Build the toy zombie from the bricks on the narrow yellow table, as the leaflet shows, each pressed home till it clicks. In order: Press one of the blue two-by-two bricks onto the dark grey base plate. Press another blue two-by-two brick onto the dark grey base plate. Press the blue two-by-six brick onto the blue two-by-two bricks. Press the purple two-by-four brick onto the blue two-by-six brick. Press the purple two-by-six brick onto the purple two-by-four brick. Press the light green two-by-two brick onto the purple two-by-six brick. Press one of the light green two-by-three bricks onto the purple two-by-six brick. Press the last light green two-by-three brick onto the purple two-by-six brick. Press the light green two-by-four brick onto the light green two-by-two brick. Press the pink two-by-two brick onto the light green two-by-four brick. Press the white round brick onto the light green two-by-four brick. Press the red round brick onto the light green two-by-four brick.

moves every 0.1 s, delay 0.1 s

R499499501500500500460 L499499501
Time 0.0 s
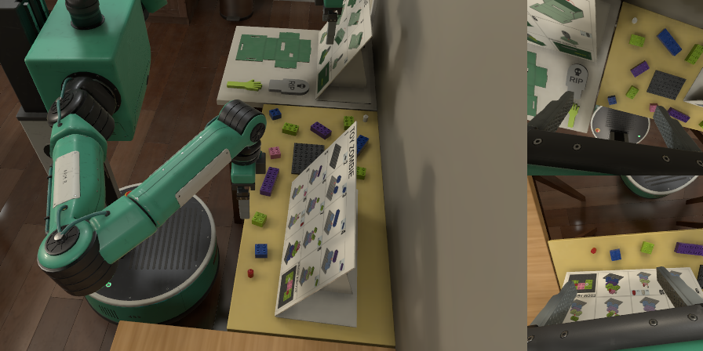C549 R489710414499600500500500600110e423667349 L545690550499600501500501400110e480648615

R499501501500503500460
R500504501500508500460
R501510500500513500471
R502515500500516500500
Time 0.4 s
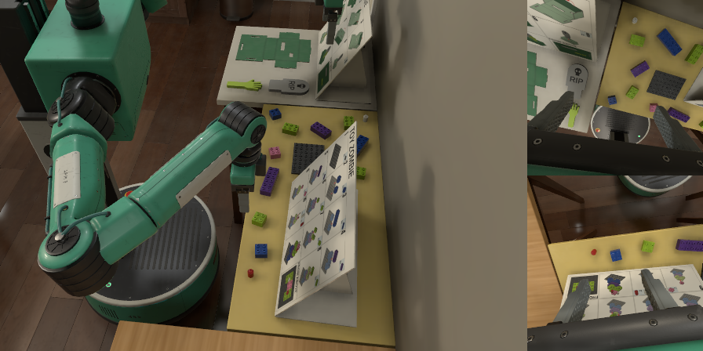C549 R489711414499600500507500600070e424668349 L545690550499600501500501400110e480648615

R502519500500518500500
R502521501500519499500
R502521501500519499500
R503522500500519500500
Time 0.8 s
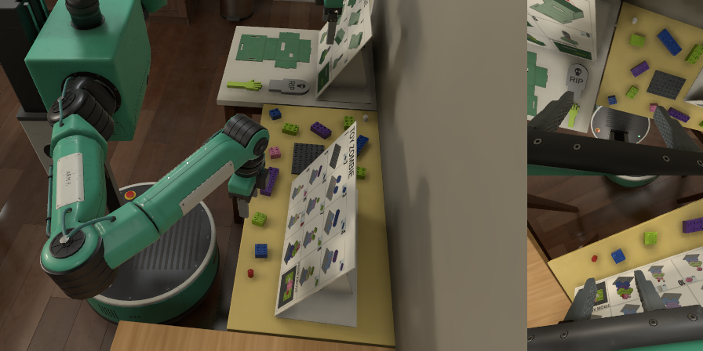C549 R490720414499600500533500594052e424670349 L545690550499600501500501400110e480648615

R503522500500519500500
R503522500500519500500
R503522500500519500500
R503522500500519499500e504502501
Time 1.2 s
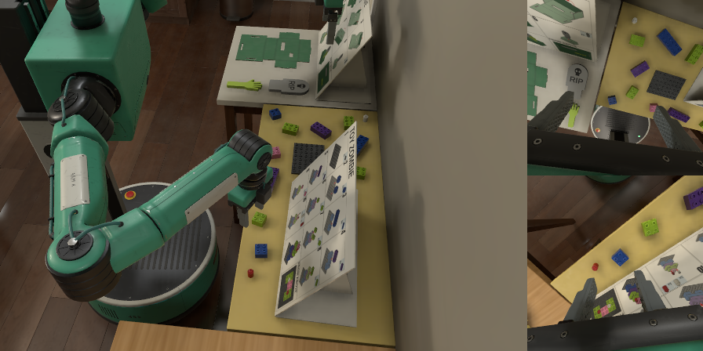C549 R492729414499600500558501581052e425672349 L545690550499600501500501400110e480648615

R503522500500518499500e504500501
R503521500500518499500
R503521500500519500500
R503522500500519500500
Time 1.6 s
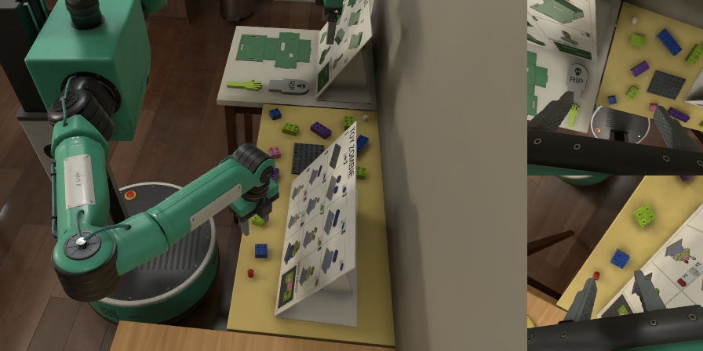C549 R494739414500600500578500563052e426673349 L545690550499600501500501400110e480648615

R503522500500519500500
R503522500500518499500
R503522500500518499500
R502522500500519500500
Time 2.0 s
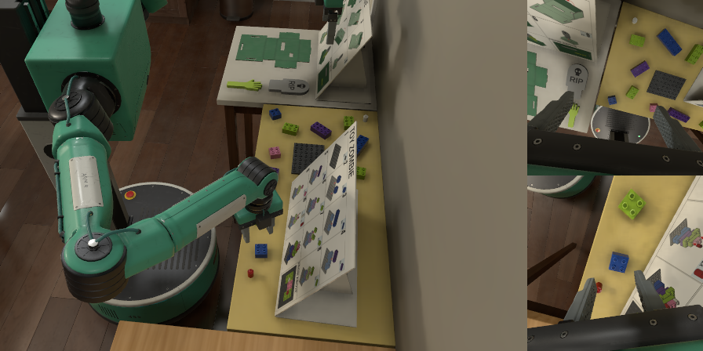C549 R495749413500600500592500539052e428675350 L545690550499600501500501400110e480648615

R502520500500519500500
R502517500500519500500
R502512500500517499500
R501508501500514499500
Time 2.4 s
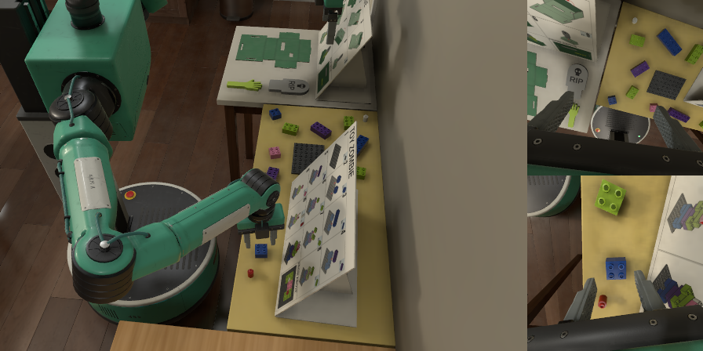C549 R496758413499600500599501513052e431677351 L545690550499600501500501400110e480648615

R500504501500509500500
R500501501500504500500
hold
hold
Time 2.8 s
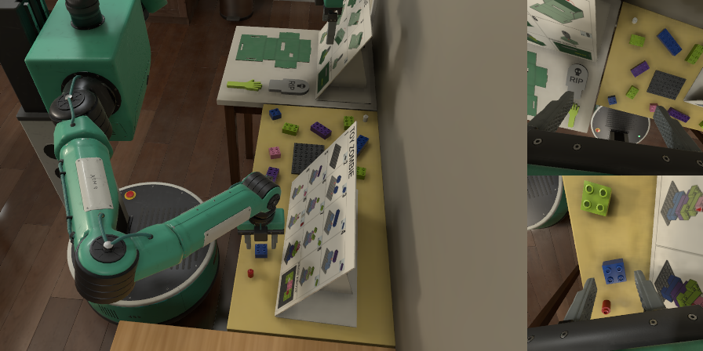C549 R497759413500600500600500501052e432678351 L545690550499600501500501400110e480648615

R499498500
hold
R499498501
R498497501e502496501
hold
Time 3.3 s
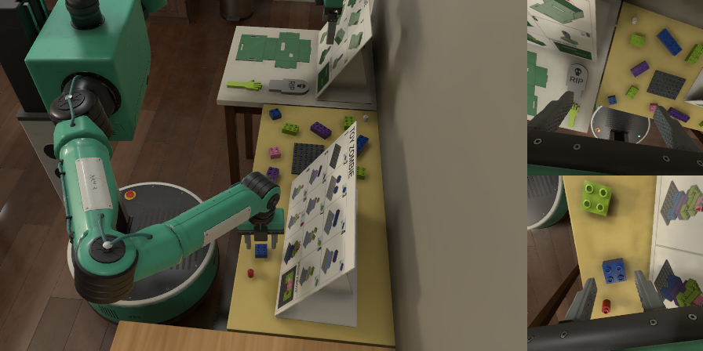C549 R497759413500600500600500502052e431678351 L545690550499600501500501400110e480648615

hold
hold
R499500501
R499508502499500500500
R500516502
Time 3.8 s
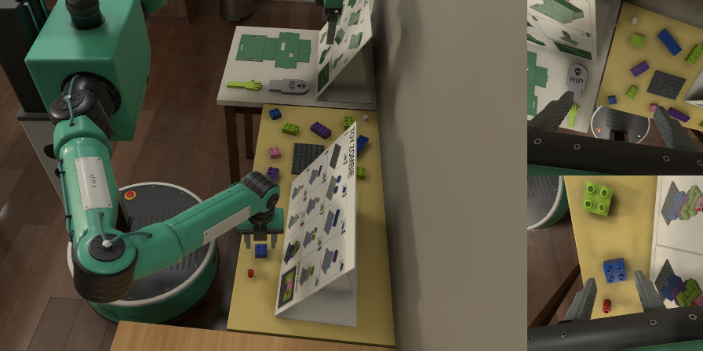C549 R496759413500600500600500502052e431677351 L545690550499600501500501400110e480648615

R500517502
R499513501
R499507500
hold
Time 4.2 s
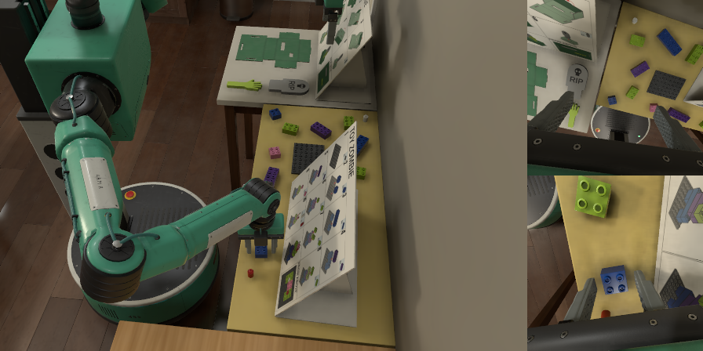C549 R497766414500600500600500502052e434679352 L545690550499600501500501400110e480648615

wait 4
R499499501
hold
hold
R499499501500499500460
R499499501500499500460
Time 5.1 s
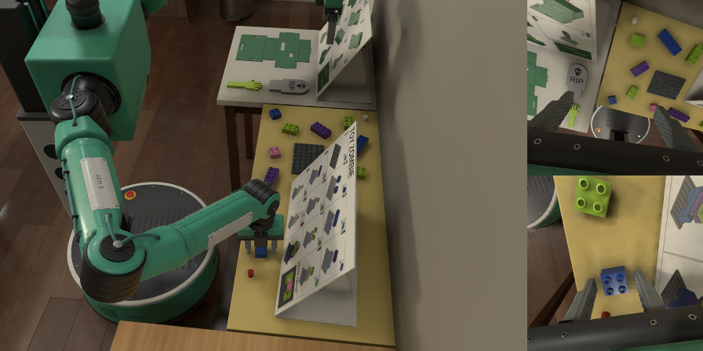C549 R497766414500600500600500502051e434679352 L545690550499600501500501400110e480648615

R499499501500500499460
hold
R499495502
R500489505
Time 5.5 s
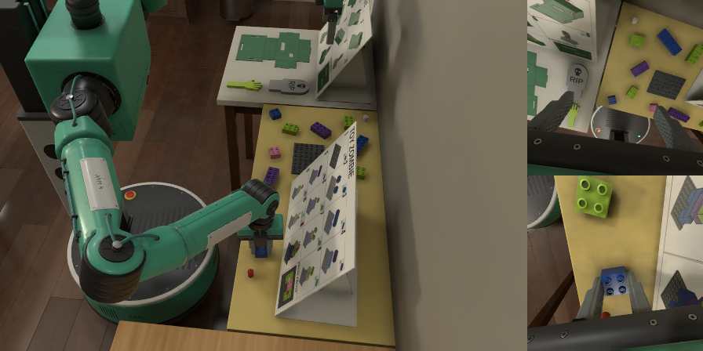C549 R496766414500600500600500502031e434679352 L545690550499600501500501400110e480648615

R501483514
R501479526500501500500
R502478539500502501500e530489514
R502480548500502501500
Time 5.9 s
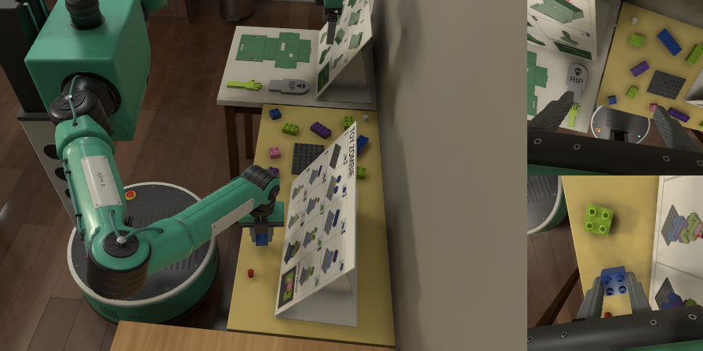C549 R497759421500600500600500501030e437677353 L545690550499600501500501400110e480648615

R503483552499502500500
R503486554
R504487554500502500500e544492532
R506488554e543491535
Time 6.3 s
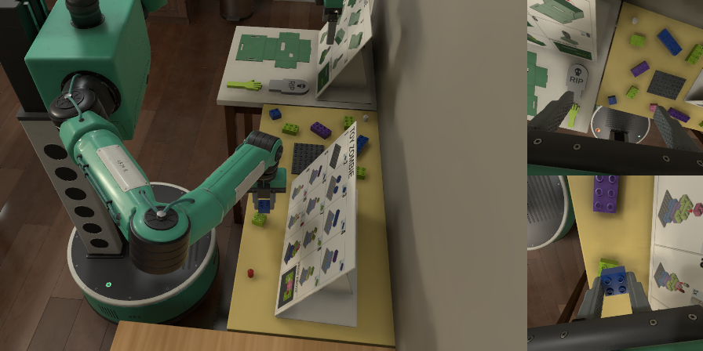C549 R499753443500600499600500499030e453674362 L545690550499600501500501400110e480647615

R511488552501502499500e541493538
R519487550e539493541
R527487545500502500500e536496541
R534487540500502500500e532497541
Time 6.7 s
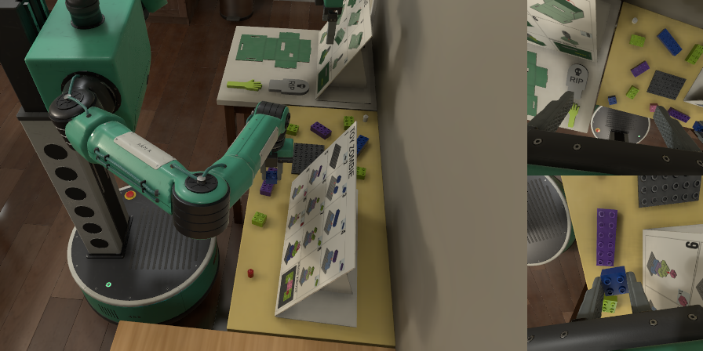C549 R505748464500600499600500496030e470670378 L545690550499600501500501400110e480647615

R539488536e528497540
R542490533501501499500e525498540
R543496531500502499500
R542506529500502499500
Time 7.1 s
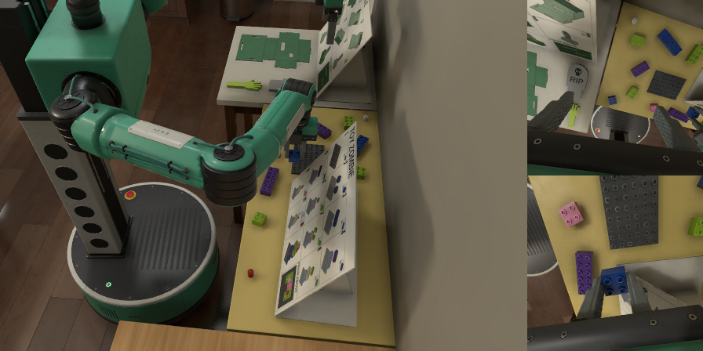C549 R521744480499600500600501493030e482668394 L545690551499600501500501400110e479648615

R535519523500502499500
R522532513
R510534505500501498500
R503527500500501498500
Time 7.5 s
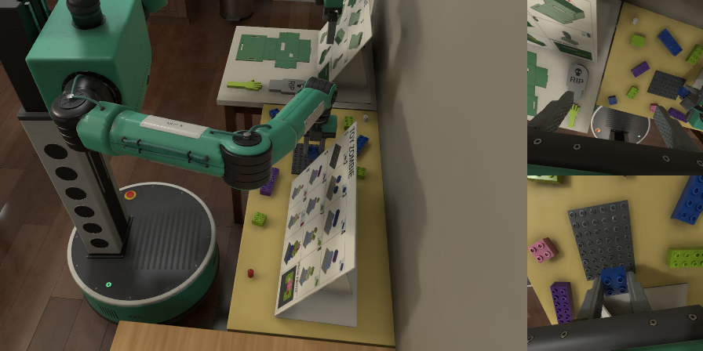C549 R534754488499600499600501491030e490674409 L545690551499600501500501400110e479648615

R500517499501501499500
R499510499
R499505499
R499502500
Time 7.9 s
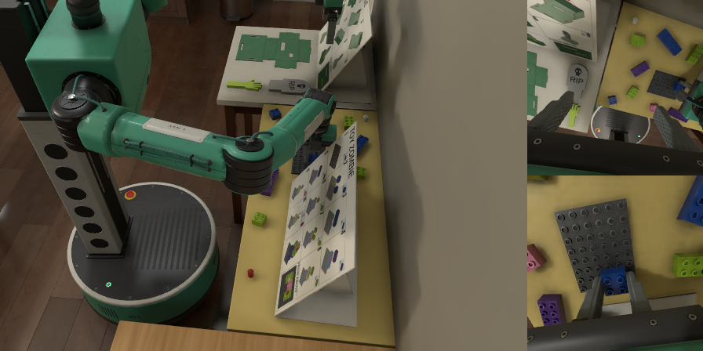C549 R534761489500600500599500490030e490678410 L545690551499600501500501400110e479647615

hold
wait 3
R499500499
R499500498
hold
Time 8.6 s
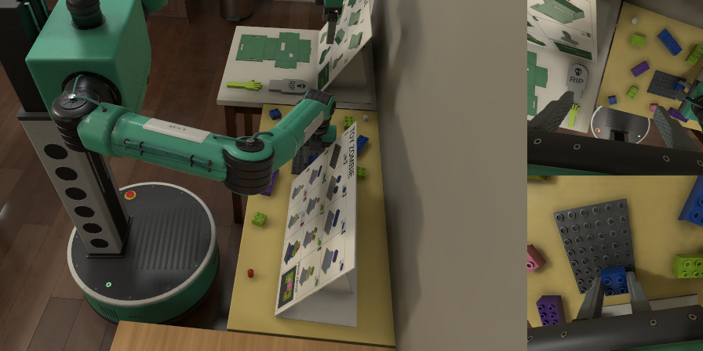C549 R534761489500600500599500490030e490679410 L545690551499600501500501400110e479648615

hold
hold
R499503502
R500506503
R500506503
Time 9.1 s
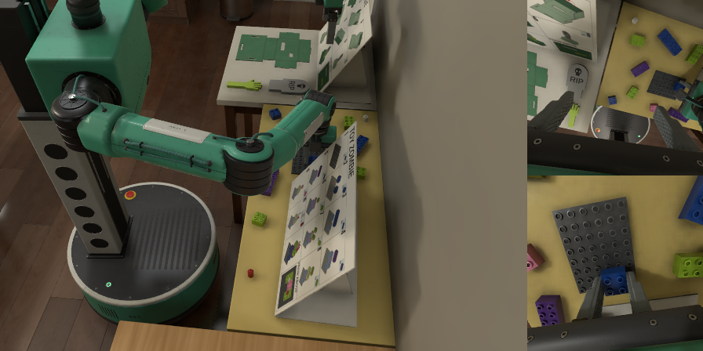C549 R534762488500600500599500490030e490679410 L545690551499600501500501400110e479648615

R499503501
R499503500
R499503499
R499505500
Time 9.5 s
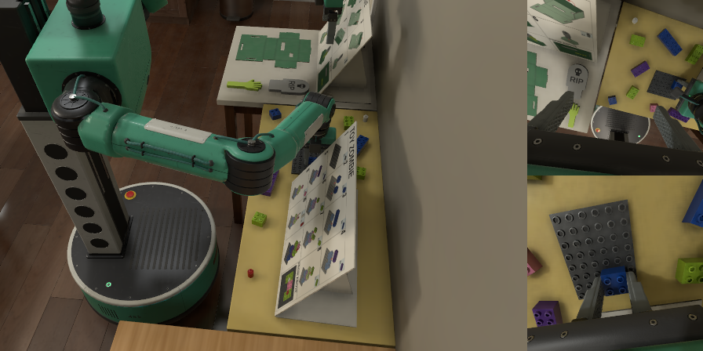C549 R535764489500600500599500490030e491681411 L545690551499600501500501400110e479648615

R499508499
R499509499
R499509499
hold
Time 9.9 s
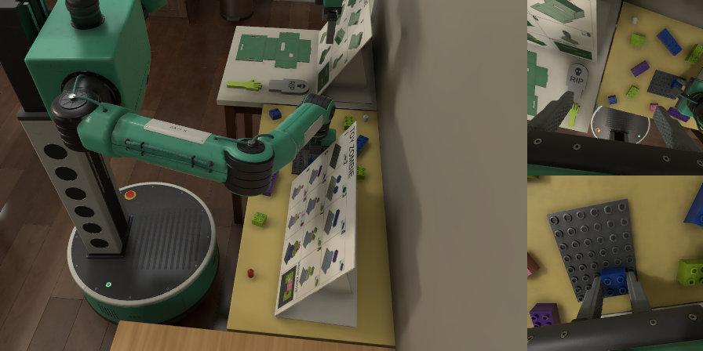C549 R535766489500600500599500490031e491681411 L545690551499600501500501400110e479648615

hold
R499503499
R498499500
R498498500
hold
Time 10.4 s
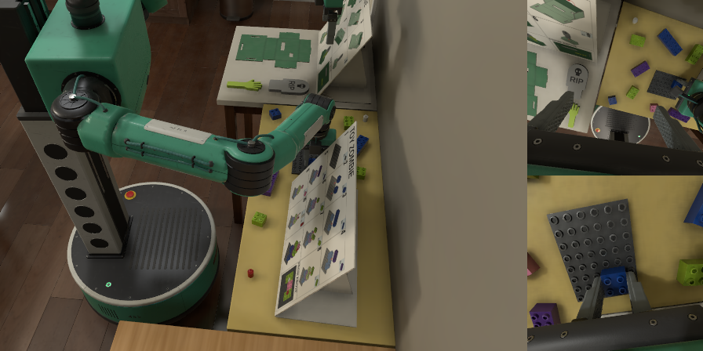C549 R535766489500600500599500490030e491681411 L545690551499600501500501400110e480648615

hold
hold
hold
R500499499500500500521 L499500501500499500500
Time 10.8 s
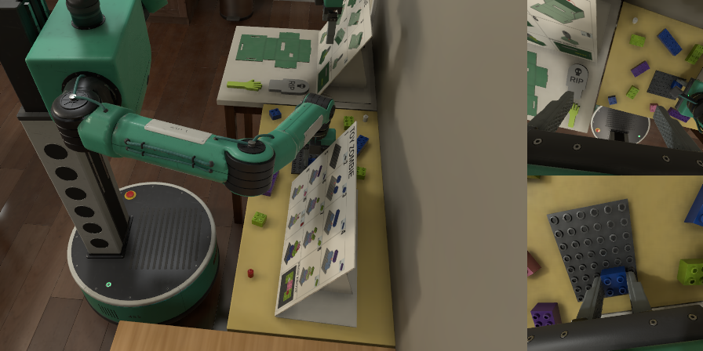C549 R534765489500600500599500490030e491681411 L545690551499600501500501400110e479647615

L499500509500496500500
R499497500 L498499520500492500500
R498489500 L498498532500489500500
R498481502 L499499539500487500500
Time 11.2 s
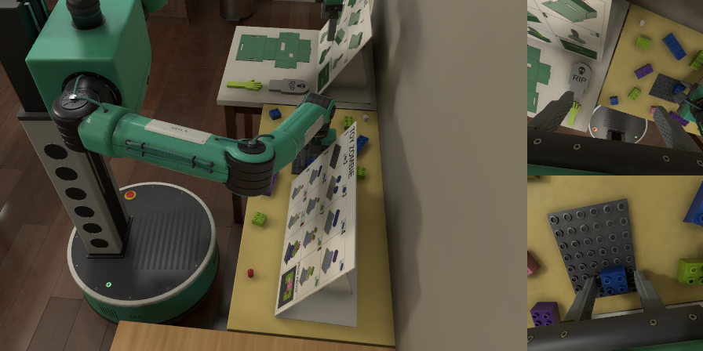C549 R534765489500600500599500490051e491681411 L545690556499600501508501400110e478648618

R494481511500497500500 L499499540500486500500
R489486523500494500500e505492515 L499499536500485500500
R483492536500492500500e509495528 L499499528500487500500
R479496546500490500500 L499499519500490500500e494500507
